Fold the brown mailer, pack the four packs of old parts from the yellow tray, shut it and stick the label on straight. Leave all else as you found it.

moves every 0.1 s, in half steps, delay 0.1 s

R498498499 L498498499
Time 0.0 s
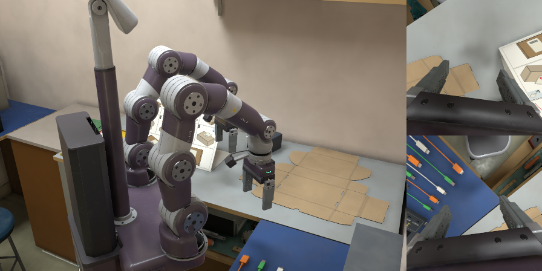C526 R540672497499600500456500590094e490579466 L524676593501600500456500590094e471585563

R498492499 L498492499
R498478499e500482500 L498478499e500482500
R498464499e500464500 L498464499e500464500
R498454499e500456500 L498454499e500456500
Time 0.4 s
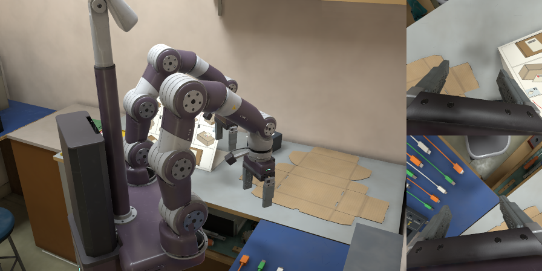C526 R540668497499600500456500590094e490578466 L524673593501600500456500590094e471583563

R498454499e500458500 L499454497e500458500
R500462500e504458502 L501462498e502460501
R500478500e505472502 L500478500e504472502
hold
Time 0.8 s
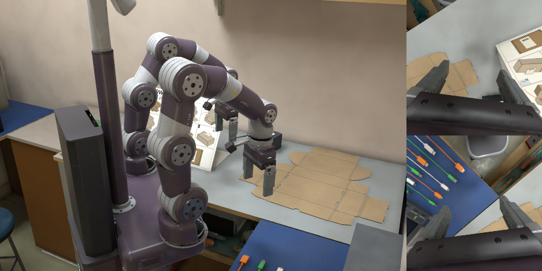C526 R540660497499600500456500590094e490568466 L524664593501600500456500590094e471574563

hold
hold
hold
R502502501500500500488 L501502498500500500488
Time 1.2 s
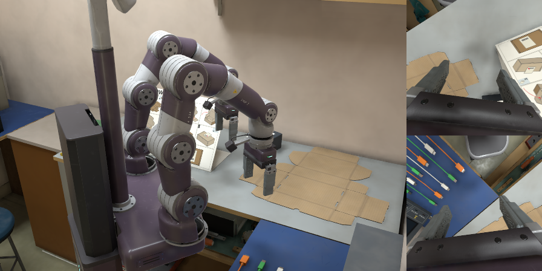C526 R540660497499600500456500590094e490567466 L524664593501600500456500590094e471573563

R527522518 L521520498
R553544539501500498489 L541538501500500500477
R568556550 L553548504
R569558551502500496488 L556548503501500498488
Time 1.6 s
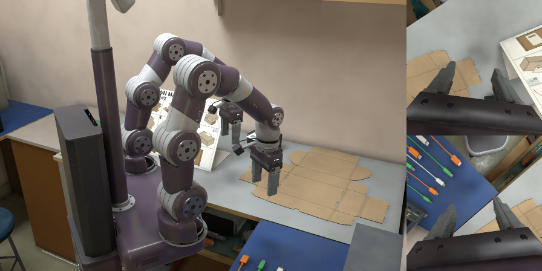C526 R549667504499600500456500590071e503570474 L531671593500600500456500590071e479577566

R566556549 L552548501
R564554548503500497488 L550546500502500496488
R564554548503500497500 L551546499
R566556549502500495488 L552548501501502498488
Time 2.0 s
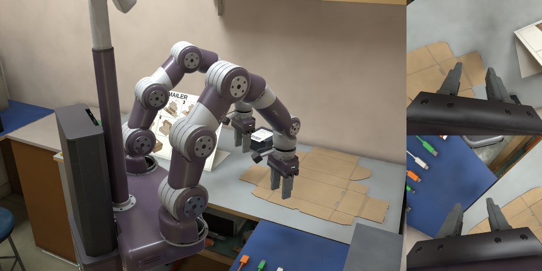C526 R564680515500600501457500590047e520578485 L543682593501600500456500590047e491585570

R566556549 L552548501
R566556549503500497489 L552548501501500498488
R566556549503500497500 L552548501
R566554549502500495488 L552546501502500496489
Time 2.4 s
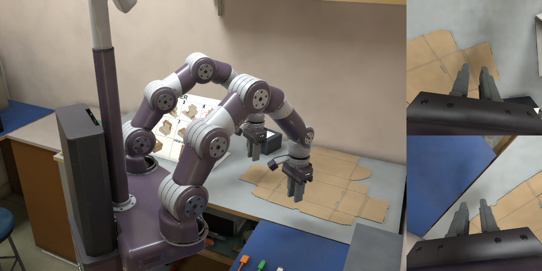C526 R579692526501600501457499590024e534591495 L555693593500600500456500590023e502595572

R568554550 L552546501
R566554549503500497488 L550548500502500496488
R566556549504500495500 L552548501
R561552545 L550544500
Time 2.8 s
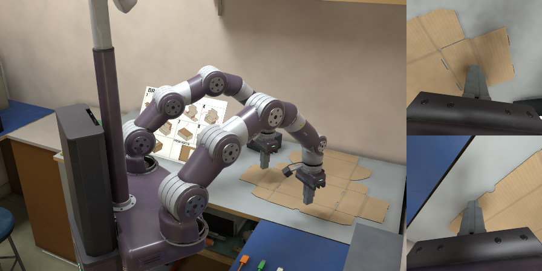C526 R593704537503600502457499590000e545607503 L566704594502600501456500590000e511608573

R538532528 L530526500
hold
hold
R496496498
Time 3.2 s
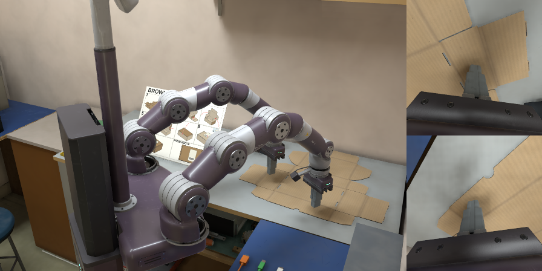C526 R598708540504600503457499590000e548614505 L570707594502600501456500590000e513613573

hold
L500500500
R500510504 L500512500
R500530511 L504532502498502499500
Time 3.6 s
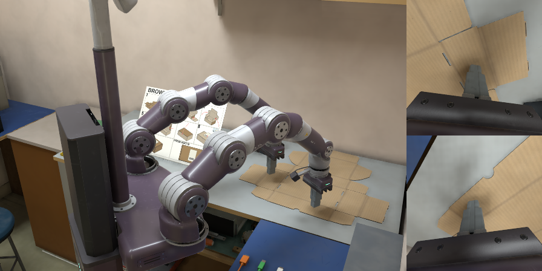C526 R598709540504600503457499590000e548614505 L570708594502600501456500590000e513612573

R498538510 L504540500
R499528506 L502528501
R497516501 L498514499
R496514498 L498510499
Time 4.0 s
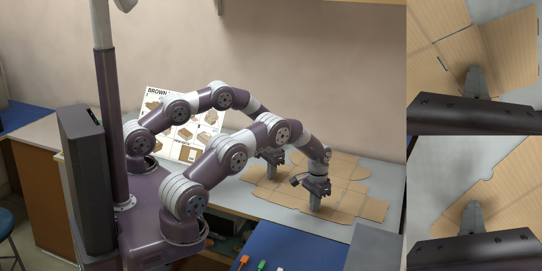C526 R599715542504600503457499590000e549620507 L571715594503600500457501590000e515618575

R496516498 L499512497
hold
hold
R477512483 L491510490
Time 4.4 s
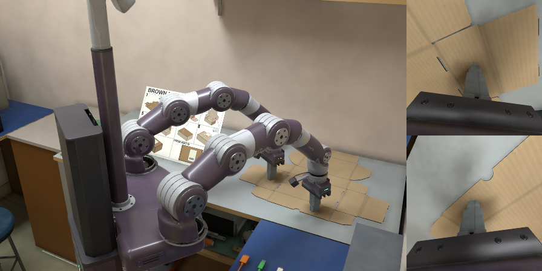C526 R599715542505600503457499590000e549620507 L571715594503600501457501590000e516619575

R459508469 L487508481
R445508460 L479508473
R442508459 L475508472
R441508461e486460492 L477508472e498498495
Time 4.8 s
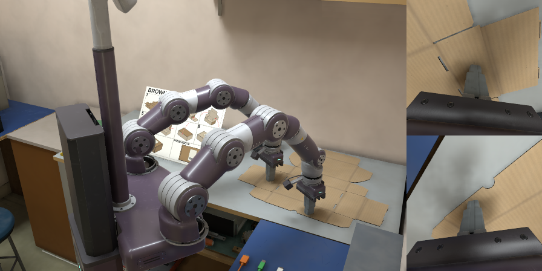C526 R590715536505600504457499590000e545611504 L569715591503600501457501590000e514615573

R440508462e493478497 L476508474e496488489
R443506466e484472493 L476508476e500494496
R440506467e489486495 L476508476e496488489
R441504470 L474508475
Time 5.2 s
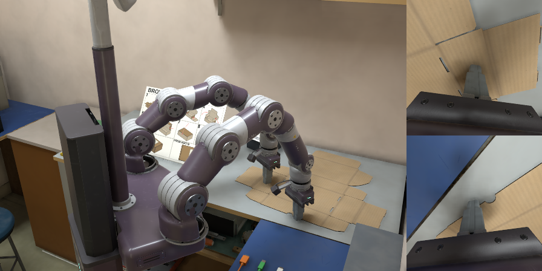C526 R579715529505600504457499590000e541603502 L565715586503600501457501590000e513611570

R441504471 L473508477
R443502475 L473508477
R443502477 L470508478
R439502479 L470508480
